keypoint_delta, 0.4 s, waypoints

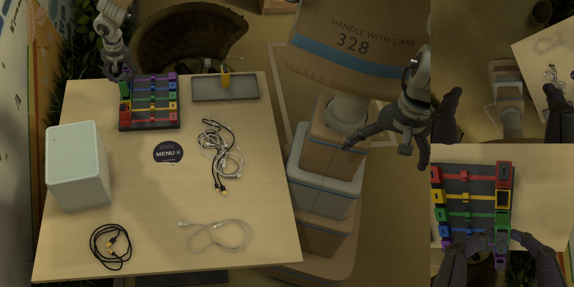R -299 994 951, -1 100 1, -100 -1 -8, 20, tips 0 -19 145, 0 18 146. L 342 667 440, 0 100 0, -95 0 30, 126, tips 0 75 146, 0 -74 147. Base. Camera 1124, 1 82 57, 100 -1 0

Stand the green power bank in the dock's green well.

R500505501486499497515500500t500515494i500478491 L500500500500500500500500501 B500500500
